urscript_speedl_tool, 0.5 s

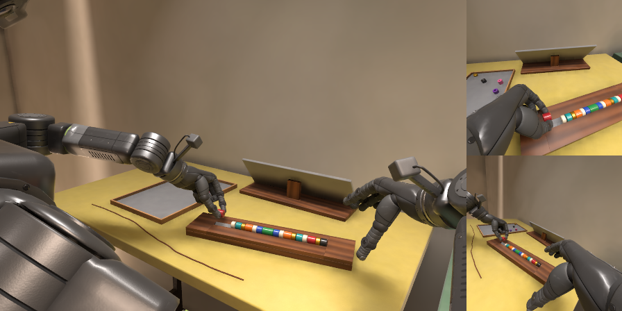R 212 273 534, -46 81 36, 12 -35 93, 96, tips 15 -12 123, 21 106 124, 4 106 125, -13 107 122, -28 104 102. L -33 353 771, 49 84 -22, -39 -2 -92, 7, tips 15 -30 125, 16 -59 125, 6 -44 71, -10 -41 63, -22 -40 57. Base. Camera 407, 0 27 96, 100 0 0

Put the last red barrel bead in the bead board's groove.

speedl(in_tool([0.000, 0.000, 0.000, 0.00, 0.00, 0.00]), a=5) # right
rq_move(0) # right
set_thumb([0.000, 0.000, 0.000]) # right
set_index([0.000, 0.000, 0.000]) # right
set_middle([0.000, 0.000, 0.000]) # right
set_ring([0.000, 0.000, 0.000]) # right
set_little([0.000, 0.000, 0.000]) # right
speedl(in_tool([0.014, 0.014, 0.037, 0.00, 0.10, 0.00]), a=5) # left
rq_move(255) # left
set_thumb([0.000, 0.000, 0.000]) # left
set_index([0.000, 0.000, 0.000]) # left
set_middle([0.000, 0.000, 0.000]) # left
set_ring([0.000, 0.000, 0.000]) # left
set_little([0.000, 0.000, 0.000]) # left
set_base([0.000, 0.000, 0.000])
